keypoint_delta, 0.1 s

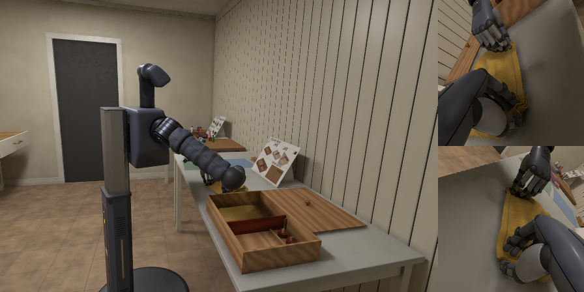R 64 587 1414, 2 99 17, -40 -15 90, 13, tips 14 29 125, 21 58 126, 4 57 125, -12 55 122, -27 59 109. L -50 587 1584, 17 98 -5, -69 15 71, 11, tips 14 -30 125, 21 -56 126, 4 -56 126, -12 -59 122, -28 -58 109. Base. Camera 605, 1 21 98, 100 -4 0

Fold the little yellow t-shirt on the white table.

R502503497489498520497498502t501506500i500494500m500495500r500494500l500495500 L498503502515497484500499500t501494500i500508499m500506499r500505500l501505500 B500500500
